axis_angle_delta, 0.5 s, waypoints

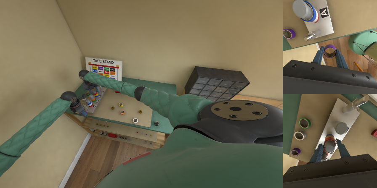R 896 58 915, 0 0 -100, 0 -100 0, 46. L 702 186 912, 0 -1 -100, -93 -37 0, 37. Base. Camera 134 -35 1617, 56 -32 -77, -50 -87 1

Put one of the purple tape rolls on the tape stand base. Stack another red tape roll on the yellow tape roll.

right position: -7.2 -3.8 3.4; rotation: 0.16 -0.99 -0.02 0.2; gripper: 4.6
left position: 1.7 -1.2 6.2; rotation: 0.02 -0.03 -1.00 7.9; gripper: 3.0
base: 0.0 0.0 0.0
